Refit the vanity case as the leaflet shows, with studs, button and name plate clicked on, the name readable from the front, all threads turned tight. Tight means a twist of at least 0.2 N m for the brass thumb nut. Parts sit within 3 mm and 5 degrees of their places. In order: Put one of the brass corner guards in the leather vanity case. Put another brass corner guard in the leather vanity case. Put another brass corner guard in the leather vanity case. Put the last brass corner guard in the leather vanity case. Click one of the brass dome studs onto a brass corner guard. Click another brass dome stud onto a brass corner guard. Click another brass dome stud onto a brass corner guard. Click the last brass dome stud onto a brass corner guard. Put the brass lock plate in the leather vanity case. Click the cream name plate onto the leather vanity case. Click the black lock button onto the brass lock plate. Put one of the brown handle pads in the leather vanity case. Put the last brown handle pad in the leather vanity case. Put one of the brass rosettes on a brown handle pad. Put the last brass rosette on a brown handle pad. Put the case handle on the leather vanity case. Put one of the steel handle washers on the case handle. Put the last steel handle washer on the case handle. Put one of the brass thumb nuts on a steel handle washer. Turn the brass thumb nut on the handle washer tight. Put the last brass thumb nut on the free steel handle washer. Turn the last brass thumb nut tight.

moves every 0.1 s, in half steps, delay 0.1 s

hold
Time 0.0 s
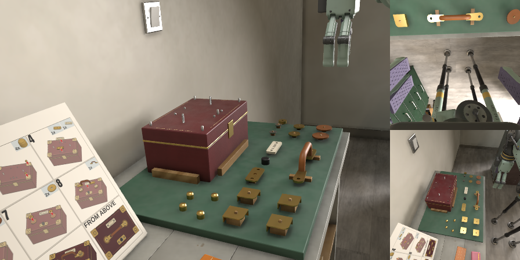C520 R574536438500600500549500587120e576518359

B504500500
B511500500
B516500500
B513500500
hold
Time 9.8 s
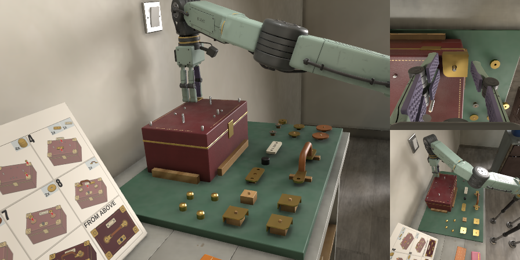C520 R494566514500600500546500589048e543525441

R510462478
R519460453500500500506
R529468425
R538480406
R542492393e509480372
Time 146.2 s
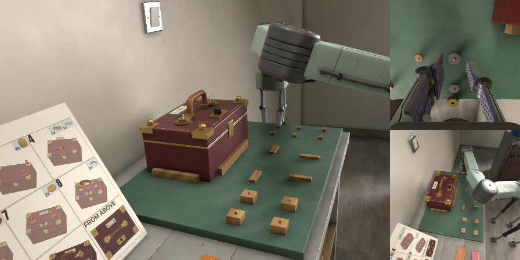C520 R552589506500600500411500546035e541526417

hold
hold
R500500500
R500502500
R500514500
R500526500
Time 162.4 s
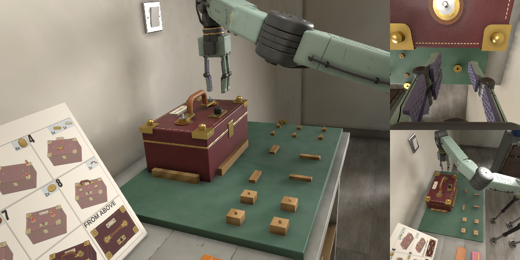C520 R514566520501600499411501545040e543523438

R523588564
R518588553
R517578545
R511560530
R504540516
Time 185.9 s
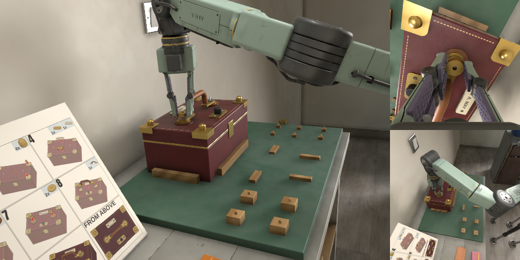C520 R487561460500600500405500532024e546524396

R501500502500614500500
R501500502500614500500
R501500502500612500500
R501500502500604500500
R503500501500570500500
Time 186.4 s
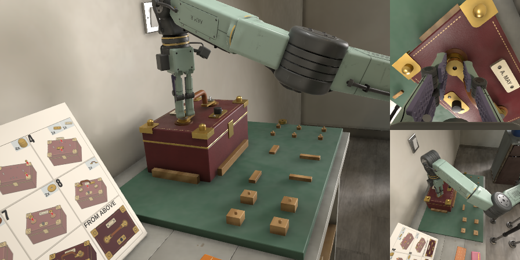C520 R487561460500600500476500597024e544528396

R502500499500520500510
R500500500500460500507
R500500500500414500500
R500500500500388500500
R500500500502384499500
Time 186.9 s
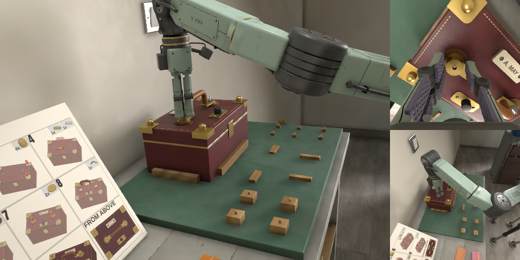C520 R487561460500600500459500591031e545527396

R499500498502378499500
R499500498500382500500
R500500500500394500500
R500500500500410500486
R499500498500442500500
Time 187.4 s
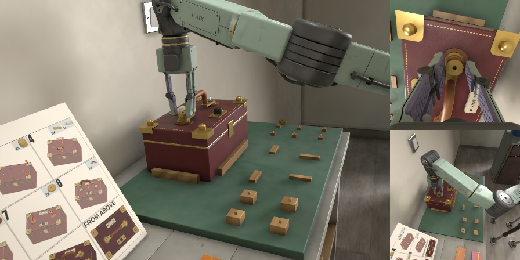C520 R487561460500600500401500514031e546523396

R499500498500476500500
R500500500500534500500
R501500502500582500500
R501500502500608500500
R501500502500614500500
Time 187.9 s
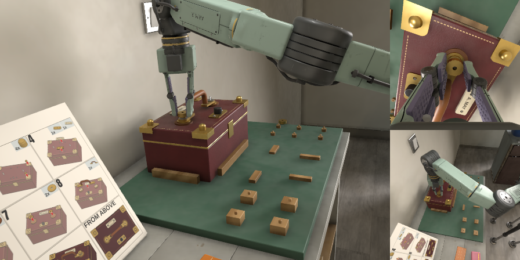C520 R487561460500600500405500532024e546525396

R501500502500616500500
R501500502500612500500
R501500502500612500500
R503500501500606500500e500500500
R503500501500568500500
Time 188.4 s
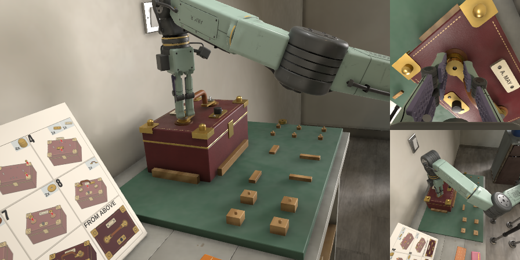C520 R487561460500600500477500597024e545527396

R502500499500520500510
R500500500499460498507
R500500500499414498500
R500500500500388500500
R500500500500380500500
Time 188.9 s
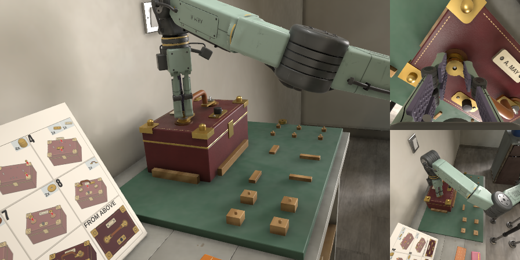C520 R487561460500600500459500591024e545525396

R500500500500380500500
R500500500500382500500
R499500498500392500500e510478498
R500500500500410500486
R499498498500442500500
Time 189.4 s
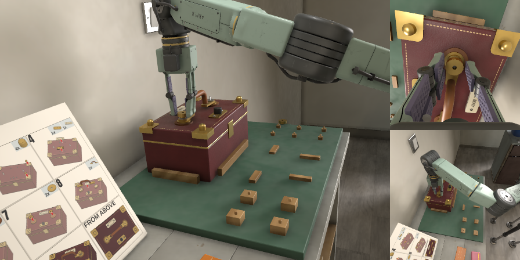C520 R487562460500600500401500515030e547520396

R500500500
R500500500501532502500
R500500500500582500500
R500500500500608500500
R500500500500612500500
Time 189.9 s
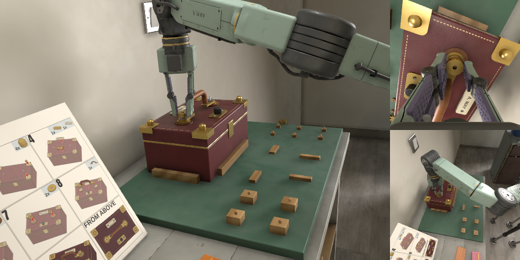C520 R487561460500600500405500533024e547522396

R499500498500614500500
R500500500500614500500
R500500500500612500500
R500500500500604500500
R500500500500568500500
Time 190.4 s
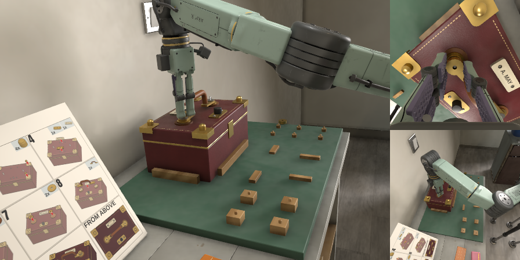C520 R487561460500600500477500597024e545526396

R498500501500518500510
R498500501500460500507
R498500501500414500500
R500500500500388500500
R500500500500384500500
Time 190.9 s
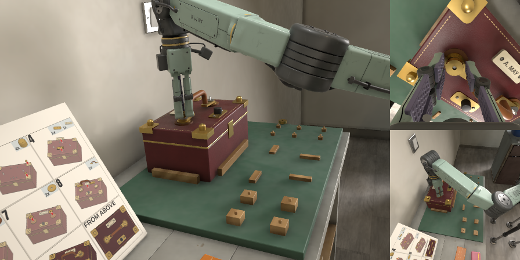C520 R487562460500600500459500591031e545525396

R500500500500380500500
R499500498500382500500
R499498498500394500500
R500500500500412500486
R500500500500440500500
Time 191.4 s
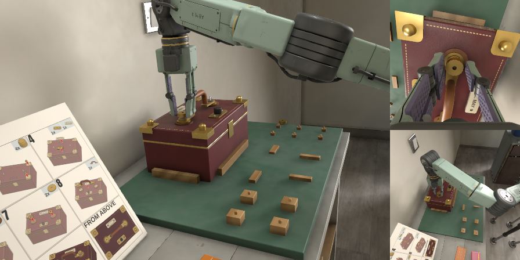C520 R487561460500600500401500514031e547521396

R502500499500478500500
R500500500501534502500
R500500500501582502500
R500500500500608500500
R500500500500612500490
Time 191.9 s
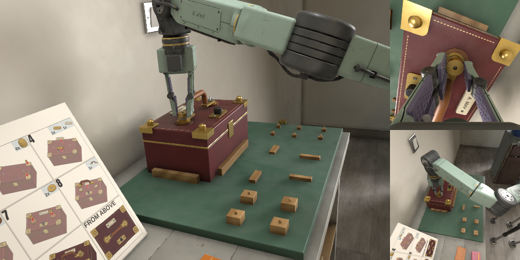C520 R487561460500600500405500533024e546523396

R500500500500612500500
R500500500500612500500
R500500500500612500500
R501500502500604500500
R501500502500568500500
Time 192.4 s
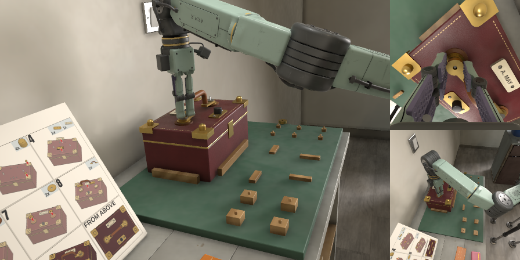C520 R487561460500600500476500597024e545527396

R501500502500530500500
hold
hold
R500500500500454500510
R500500500500410500507
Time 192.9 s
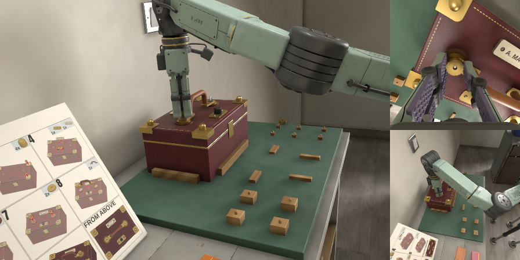C520 R487561460500600500495500600024e545527396

R500500500500384500500
R500500500500382500500
R497500499500380500500
R499500498500384500500
R500500500500392500500
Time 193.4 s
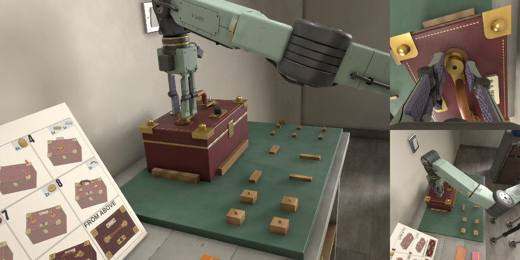C520 R487562460500600500413500549031e546523396

R500500500500410500486
R500500500500444500500
hold
R500500500500532500500
R500500500500582500500
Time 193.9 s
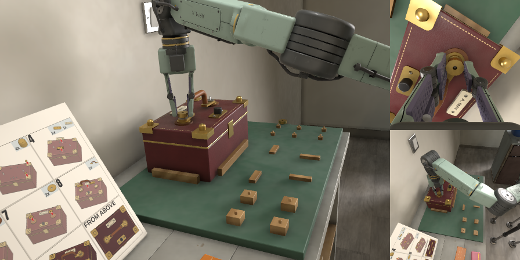C520 R487562460500600499400500499025e547521396

R501500502500608500500
R501500502500614500500
R501500502500614500500
R501500502500612500500
R503500501500614500500
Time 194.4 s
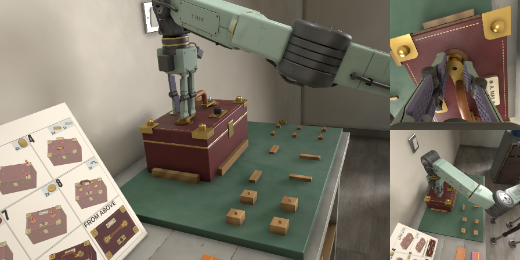C520 R487562460500600500440500580024e545525396

R502500499500606500500
R502500499499568498500
R502500499499520498510
R500500500500460500507
R500500500500414500500
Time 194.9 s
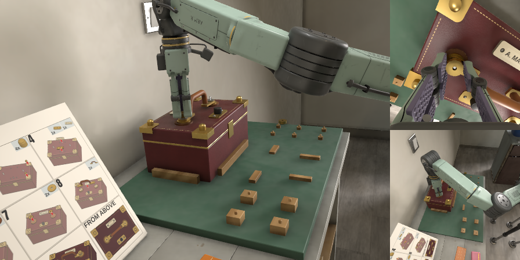C520 R487562460500600500493500600026e545527396

R500500500500388500500
R500500500500380500500
R500500500502378499500
R499500498502382499500e508478499
R499500498500394500500
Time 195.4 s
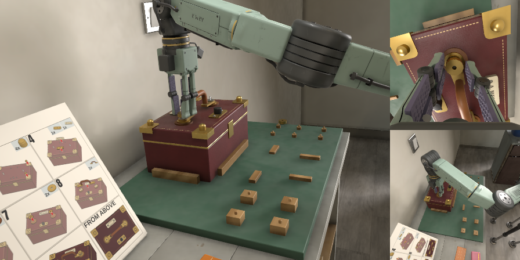C520 R487562460500600500413500549031e546523396

R500498500500410500486
R500500500500442500500
hold
R500500500500532500500
R500500500500582500500
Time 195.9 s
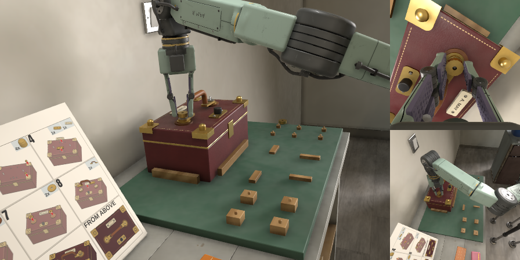C520 R487562460500600500400500498025e547521396

R501500502500608500500
R501500502500616500500
R501500502500612500500
R500500500500614500500
R500500500500614500500
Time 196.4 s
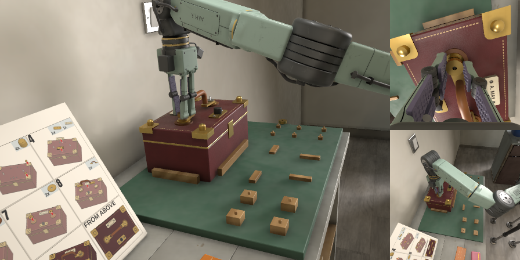C520 R487562460500600500440500580024e546525396

R502500499500608500500
R500500500500568500500
R500500500500522500510
R500500500500460500506
R500500500500414500500
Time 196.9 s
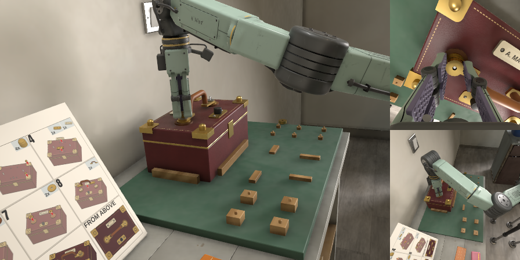C520 R487562460500600500493500600027e545527396

R500500500500388500500
R500500500500380500500
R500498500502380499500
R499500498502382499500
R499500498500396500500
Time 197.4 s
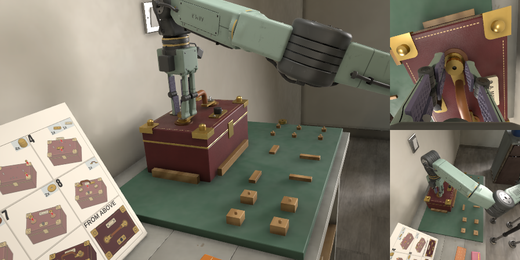C520 R487562460500600500413500549030e546523396

R500500500500412500487
R500500500500440500500
R500500500500476500500
R500500500500532500500
R500500500500582500500
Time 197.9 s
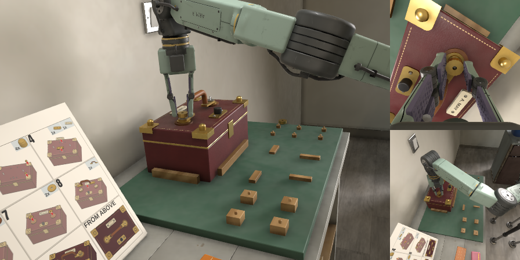C520 R487562460500600500400500499025e547521396

R500500500500608500500
R500500500500612500490
R500500500500614500500
R500500500500614500500
R500500500500614500500
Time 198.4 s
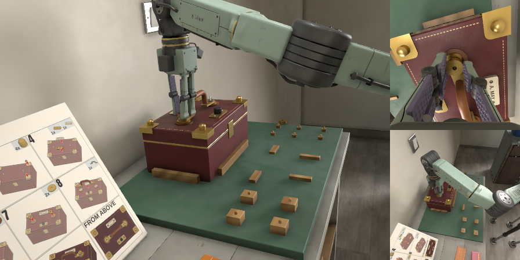C520 R487562460500600500440500580024e545526396

R502500499500608500500
R500500500500568500500
R500500500500520500510
R500500500500460500507
R500500500500414500500
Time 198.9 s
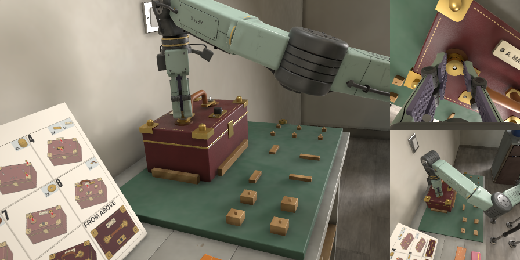C520 R487562460500600500492500600026e545527396

R500500500500390500500
R500500500500382500500
R500498500500382500500
R500500500500382500500
R500500500500394500500
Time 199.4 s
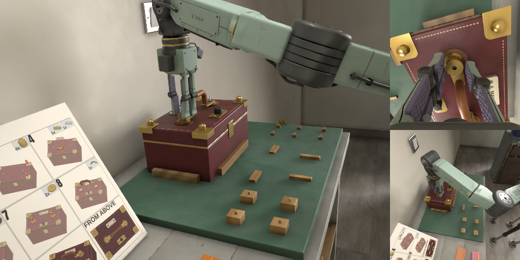C520 R487562460500600500413500549031e546523396

R499500498500410500486
R499500498502442499500
hold
R500500500500534500500
R501500502500582500500
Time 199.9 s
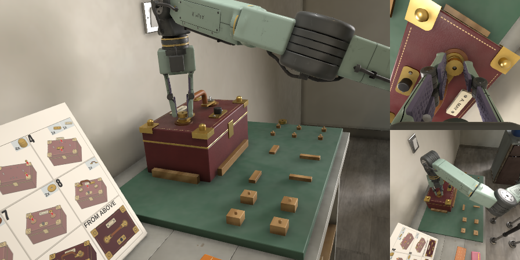C520 R487562460500600500400500498025e547522396

R501500502500608500500
R501500502500614500490
R500500500500614500500
R500500500500612500500
R502500499500614500500
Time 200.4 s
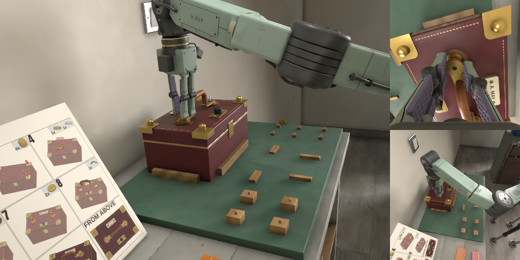C520 R487562460500600500440500580024e545526396

R502500499500606500500
R502500499500568500500
R500500500500528500500
hold
hold
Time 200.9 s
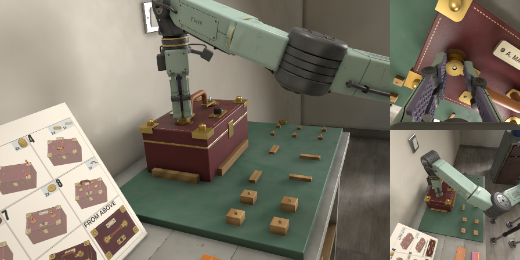C520 R487562460500600500497500600024e545528396

R500500500500454500510
R500500500500410500507
R500500500500386500500
R500500500500382500500
R500498500500382500500
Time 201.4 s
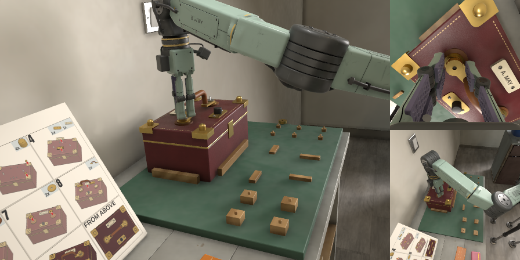C520 R487562460500600500441500580031e545525396

R499498498500382500500
R499500498500394500500
R500500500501412502483e509480496
R500500500501442502500
hold
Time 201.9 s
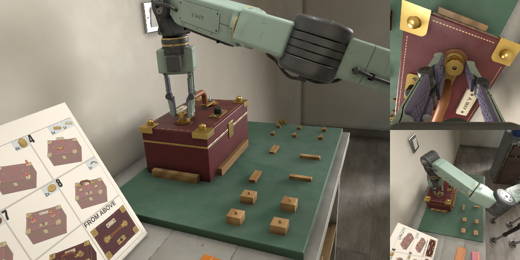C520 R487562460500600500400500502027e547521396

R500500500500532500500
R500500500500582500500
R500500500500610500500
R500500500499606498500
R500500500499566498500
